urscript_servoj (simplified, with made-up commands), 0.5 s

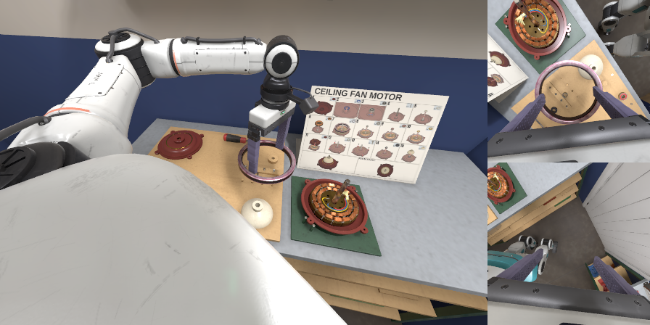R joints 18 132 13 105 -40 106 -159, 272 -379 430, 0 0 -100, 0 -100 0, 128. L joints 101 63 -95 111 96 -93 -35, 423 305 163, 0 1 -100, -99 -14 0, 121. Torso joints 357. Base. Head 49 46. Camera 123 61 528, 45 53 -72, 76 -65 0
right: servoj([0.3166, 2.3060, 0.2323, 1.8333, -0.6968, 1.8586, -2.7788])
right: rq_move(0)
left: servoj([1.7550, 1.1029, -1.6648, 1.9292, 1.6702, -1.6156, -0.6036])
left: rq_move(14)
set_torso([0.357])
set_base([0.000, 0.000, 0.0000])
set_head([0.8599, 0.8008])

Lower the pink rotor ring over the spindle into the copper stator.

right: servoj([0.3173, 2.3059, 0.2326, 1.8302, -0.6955, 1.8611, -2.7801])
left: servoj([1.8051, 0.7440, -1.6439, 1.7025, 1.7509, -1.6307, -0.3322])
left: rq_move(0)
set_torso([0.356])
set_head([0.8578, 0.8006])
